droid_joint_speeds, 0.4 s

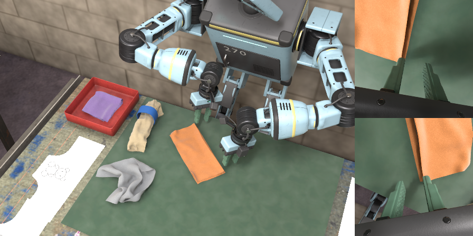R joints 122 22 -98 122 80 -90 50, 406 -65 899, 19 -10 -98, 75 -63 21, 31. L joints 120 33 -97 99 88 -72 -63, 540 104 896, 12 -17 -98, -76 61 -20, 31. Torso joints 393. Base. Camera 1406 369 2158, -58 -31 -75, -44 90 -3

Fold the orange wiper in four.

[0.06, 0.36, 0.20, -0.13, 0.35, 0.19, -0.63, 0.61, 0.12, -0.31, 0.07, -0.54, 0.42, -0.40, -0.14, 0.61, 0.000, 0.000, 0.000, 0.000]
